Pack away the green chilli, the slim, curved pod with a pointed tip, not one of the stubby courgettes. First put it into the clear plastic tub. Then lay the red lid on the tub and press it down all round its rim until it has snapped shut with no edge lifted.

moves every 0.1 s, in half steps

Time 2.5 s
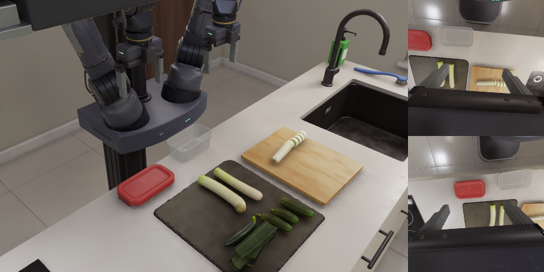C534 R465619477500600500567500574110e404568526 L519621522500600500567500574110e515567600

R498498504500500500460 L498498504
R509504495498494499460 L505498513
R523514481498486499460 L515498530
R546530463496474500500 L526500546
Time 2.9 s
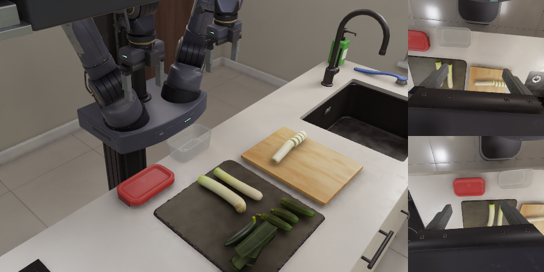C534 R468621474500600499562500579092e406569524 L521621525500600500567500574110e516567602

R567544444491460501460 L532500557
R581552432489452500460 L535500562
R586556425489448500463 L534498564
R587558422489448500500 L535498562
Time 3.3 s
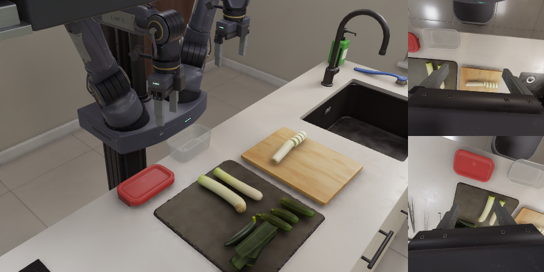C534 R484632459501600493532506595070e417571508 L528621538500600500567500574110e517566614

R586556423490448498500 L533498561
R589558422490446498500 L534498564
R589556422489446500500 L535498562
R591556423487446499500 L531498556
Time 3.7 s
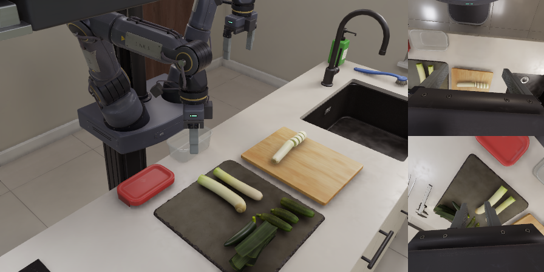C534 R503644443504599488494512599034e431578493 L535621550500600500567500574110e517567625

R592558421487446499500 L524498547
R586560425488446497500 L514500530
R580564429488444497500 L505500513
R568568437489446500500
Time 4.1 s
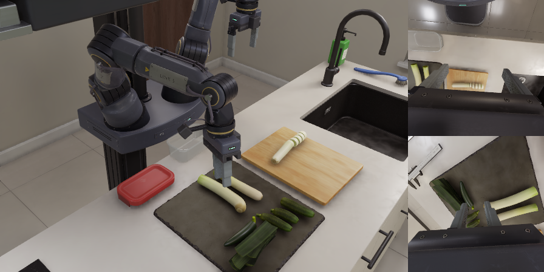C534 R521657428511598484457519588034e446591480 L538621555500600500567500574110e517568630

R560576445489452500500
R543570459492462499500e532560466
R523554477494474498500e515542476
R509532489496484498500e504524486
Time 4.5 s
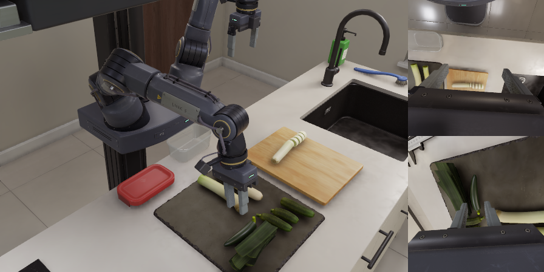C534 R528671420515597483437523574034e454604473 L538621555500600500567500574110e517568630

R503512497496494498500 L498498504
hold
hold
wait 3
R497496503 L498498504
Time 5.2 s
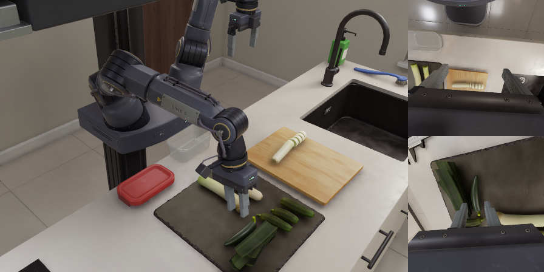C534 R529672420516597482436524573034e454604473 L538621555500600500567500574110e517568630

hold
R498496504
hold
hold
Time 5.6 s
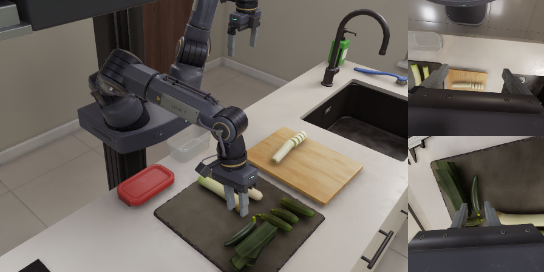C534 R529672420516597482436524573034e454604473 L538621555500600500567500574110e516568630

R504516500
R510534498500502500500
R512546496
R510542496500502500500
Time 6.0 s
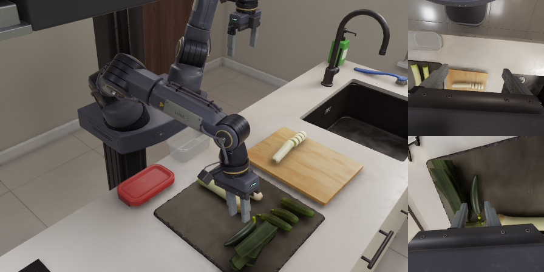C534 R530677419515597482436524573034e456607472 L538621555500600500567500574110e516568630

R506538496
R502532494
R502528494
R504528495
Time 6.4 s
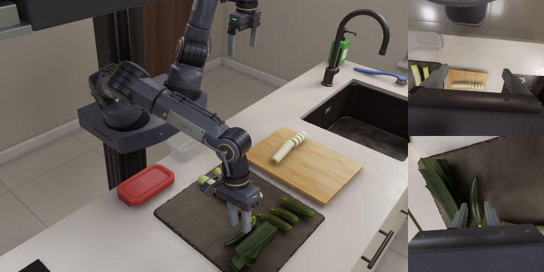C534 R532685418515597482437524574034e458611470 L538621555500600500567500574110e516568630

R503526497
R503522499
R502514501
R500504500
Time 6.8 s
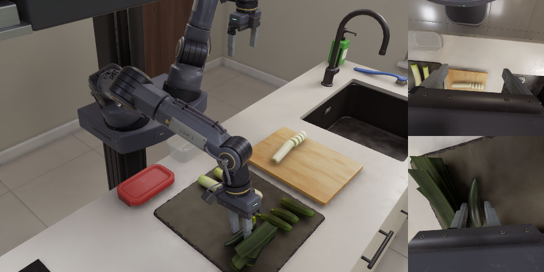C534 R533690417515597482437524574034e459614469 L538621555500600500567500574110e516568630

hold
R498500499500500500497
hold
hold
hold
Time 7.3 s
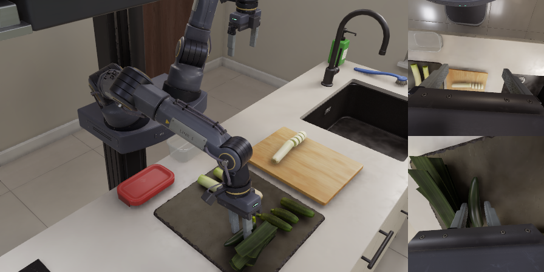C534 R532690417515597482437523574031e460614469 L538621555500600500567500574110e516568630

R499498502498500499497
R499498502500500500497
R499498502500500500500
R499498502500500500497
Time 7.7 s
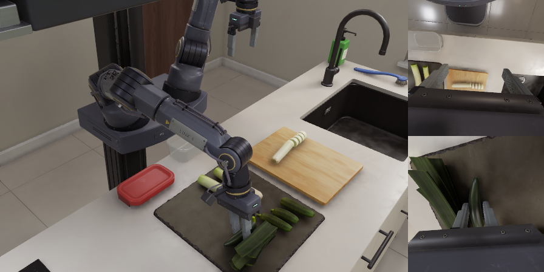C534 R532690417515597482437523574025e460614469 L538621555500600500567500574110e516568630

hold
R499498502500500500497
hold
R499498502498500499497
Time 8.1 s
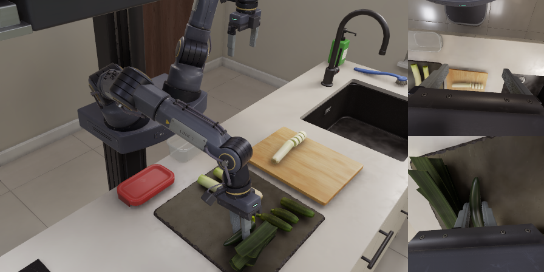C534 R533690417515597482437523574024e460614469 L538621555500600500567500574110e516568630

R499498502498500499497
R499498502500500500497
hold
R499498502500500500497
hold
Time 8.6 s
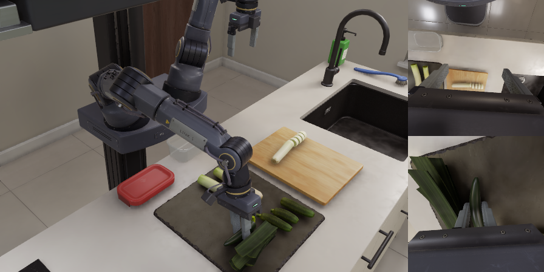C534 R533690417515597482437524574023e460614469 L538621555500600500567500574110e516568630

R497486503
R494468508
R489440515500498500500
R483414525503498503500
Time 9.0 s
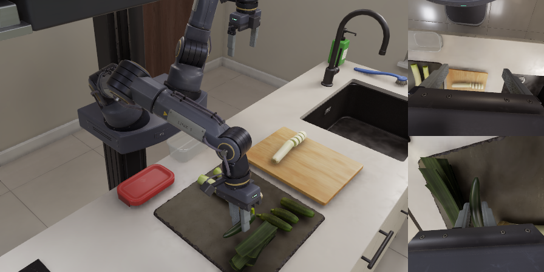C534 R531682419515597482436523573023e458610471 L538621555500600500567500574110e516568630

R473406545505496504500
R464416571507494505500
R455436592506494507500e445434529
R450458609508494508500
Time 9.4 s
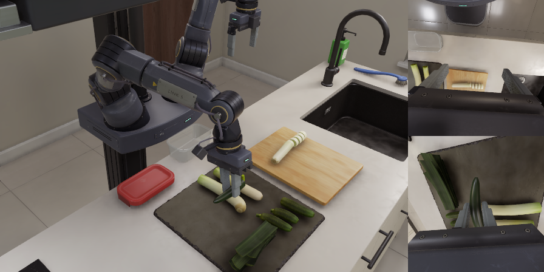C534 R524666434512598486433518572023e449597476 L538621555500600500567500574110e516568630

R449480617508494508500
R450494618508494508500
R450498618506494507500
R449500622507494505500
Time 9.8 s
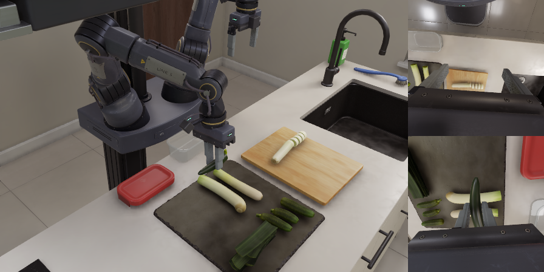C534 R513664458508599491429512569023e438585485 L538621555500600500567500574110e516568630

R450500620507494505500
R450500620508494508500
R450500620508494508500
R450500620508494506500
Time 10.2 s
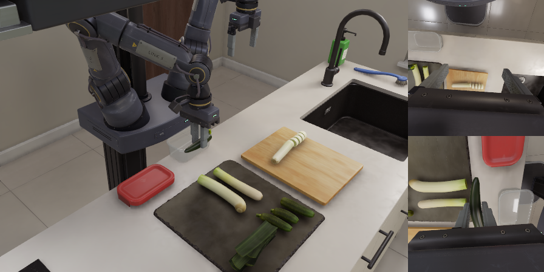C534 R503665483504600495426506567023e430577494 L538621555500600500567500574110e517568630

R451500616507494505500
R454500609506496507500
R463500593505496504500
R474500567505496504500
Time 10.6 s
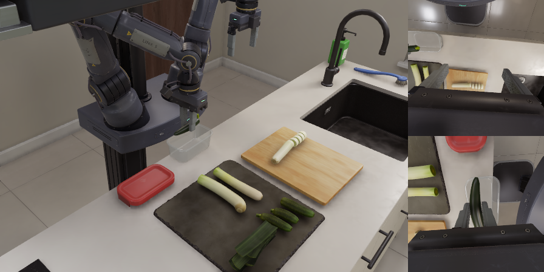C534 R495665503501600498423502564023e424573502 L538621555500600500567500574110e517568630

R483500541
hold
hold
hold
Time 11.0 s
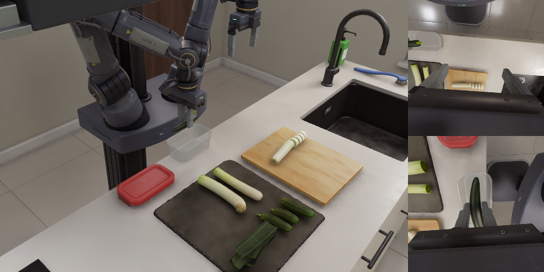C534 R494665506500600499423500564023e423572504 L538621555500600500567500574110e517568630

hold
R505514509
R511530515
R516554520
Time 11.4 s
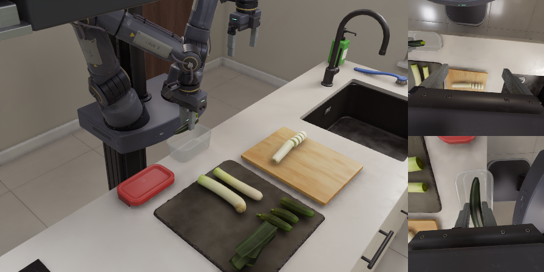C534 R495669508500600500423500564023e426573502 L538621555500600500567500574110e517568630

R516570520e551524461
R508576516e552528459
R503568508e544524468
R498556504
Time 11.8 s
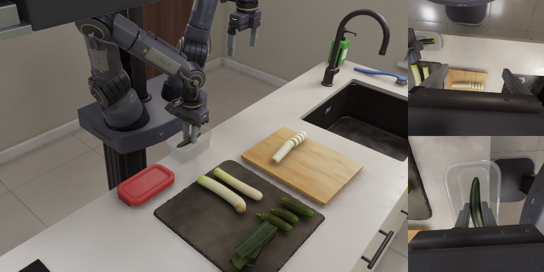C534 R497684510500600500423500564023e436578494 L538621555500600500567500574110e517568630

R499540502
R499530502
R499524502500500500512
R497514501
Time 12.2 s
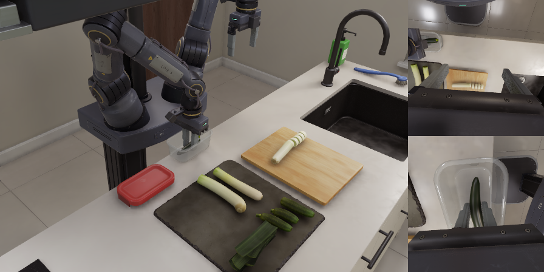C534 R497691511499600500423500564023e441580492 L538621555500600500567500574110e517568630

hold
hold
hold
hold
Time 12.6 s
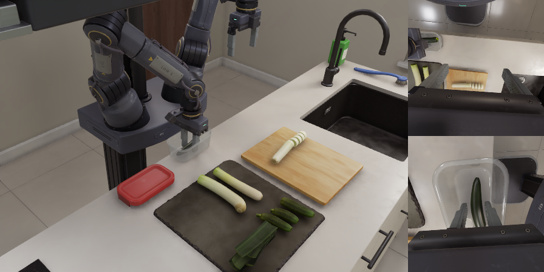C534 R497691511499600500423500564035e442581491 L538621555500600500567500574110e517568630

hold
hold
R500500500
hold
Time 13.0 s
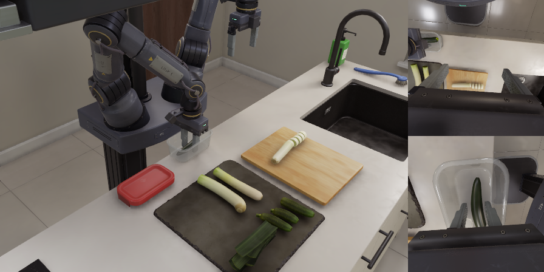C534 R497691510499600500423500564035e442581491 L538621555500600500567500574110e517568630

hold
R498498499
hold
R499496502
R499478502
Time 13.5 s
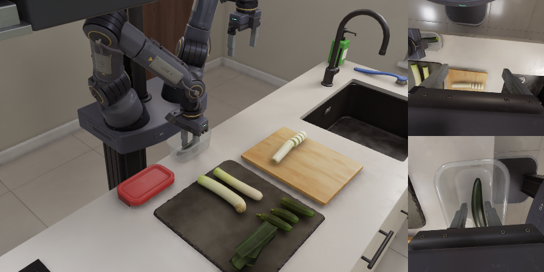C534 R497691510499600500423500564035e442581491 L538621555500600500567500574110e517568630

R499454502
R496422498
R491402490501502498540
R471406462500502500540
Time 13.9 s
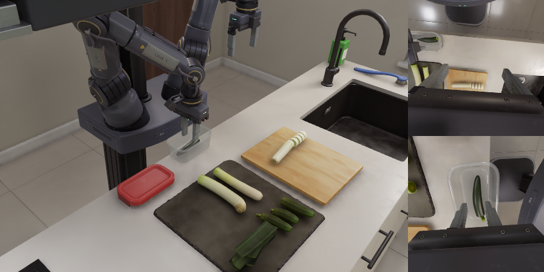C534 R497677509500600500423500564035e432576497 L538621555500600500567500574110e517568630

R451428432500502500540
R437458408500502500540
R430480399500502500540
R426492393500502500540
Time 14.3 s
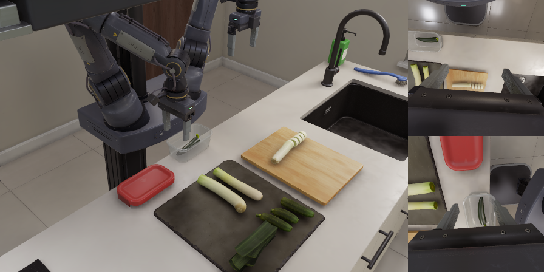C534 R485666492500600500424500565075e417572507 L538621555500600500567500574110e517568630

R429498396500502500535
R428500398
R428502398499502502500
R433508402
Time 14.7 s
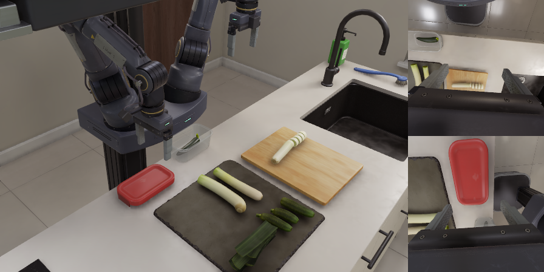C534 R470666470501600501425500566106e413571509 L538621555500600500567500574110e517568630

R439516414
R455522438498502499500
R473524465
R490516487
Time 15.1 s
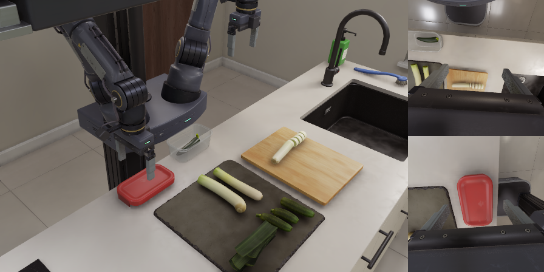C534 R460671456501600501426500567110e413573505 L538621555500600500567500574110e517568630

hold
hold
R499498502
R501500503
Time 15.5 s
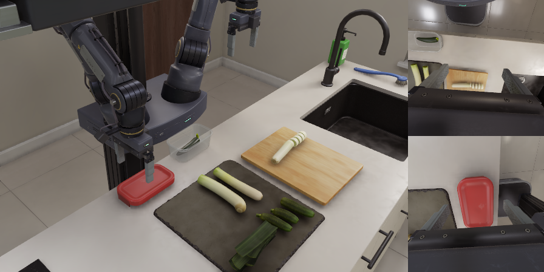C534 R460671456501600500426500567110e413573505 L538621555500600500567500574110e517568630

R505512509
R513530516
R521550526
R525562532499500502500
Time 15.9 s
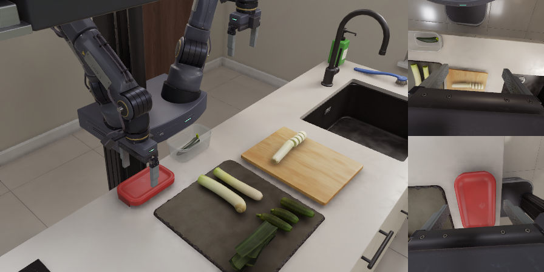C534 R463679459500600500426500567110e414575502 L538621555500600500567500574110e517568630

R521562528
R514554519
R505540509
R501530507
